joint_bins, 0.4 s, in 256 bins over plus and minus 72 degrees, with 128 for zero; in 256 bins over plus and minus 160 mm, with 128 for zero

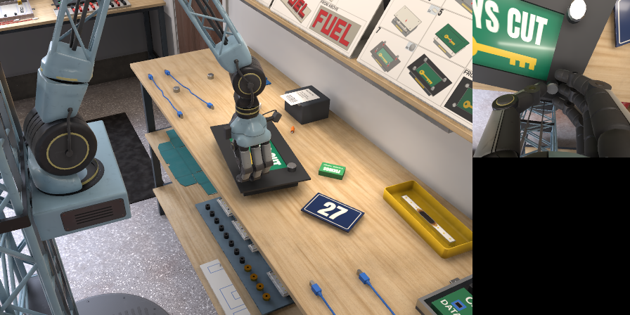R joints -10 18 -15 134 10 29 70, 506 -30 80, 0 0 -100, 11 -99 0, 20, tips 0 -20 175, 30 15 176, 0 24 178, -30 14 176. Torso joints 487. Camera 98 -1019 869, 29 77 -57, 93 -37 -2

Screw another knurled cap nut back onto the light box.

113 130 110 128 141 129 190 9 128 128 128 128 128 128 128 128 128 128 128 128 128
